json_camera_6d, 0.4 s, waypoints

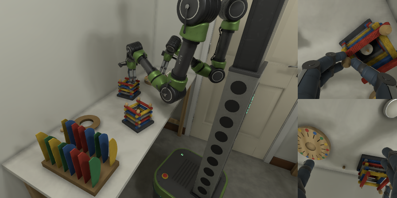R 97 -211 1199, -29 72 63, -20 60 -78, 125, tips 0 -72 145, 12 71 146, -12 70 146. L -119 -127 1125, -5 86 50, -36 -48 80, 9, tips 0 14 145, 12 -11 146, -12 -13 147. Base. Camera 1381, 5 -87 -50
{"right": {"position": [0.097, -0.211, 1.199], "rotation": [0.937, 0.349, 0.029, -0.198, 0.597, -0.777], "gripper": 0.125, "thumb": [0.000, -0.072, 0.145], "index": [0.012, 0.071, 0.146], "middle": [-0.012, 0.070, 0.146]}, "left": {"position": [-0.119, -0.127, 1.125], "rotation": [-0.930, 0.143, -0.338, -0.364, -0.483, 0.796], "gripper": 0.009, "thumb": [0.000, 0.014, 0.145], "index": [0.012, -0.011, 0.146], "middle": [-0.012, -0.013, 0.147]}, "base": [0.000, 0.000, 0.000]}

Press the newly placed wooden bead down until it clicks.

{"right": {"position": [0.098, -0.211, 1.198], "rotation": [0.937, 0.349, 0.029, -0.198, 0.598, -0.777], "gripper": 0.125, "thumb": [0.000, -0.072, 0.145], "index": [0.012, 0.070, 0.146], "middle": [-0.012, 0.071, 0.146]}, "left": {"position": [-0.120, -0.116, 1.131], "rotation": [-0.930, 0.142, -0.339, -0.364, -0.484, 0.796], "gripper": 0.000, "thumb": [0.000, 0.011, 0.145], "index": [0.012, -0.009, 0.146], "middle": [-0.012, -0.010, 0.146]}, "base": [0.000, 0.000, 0.000]}
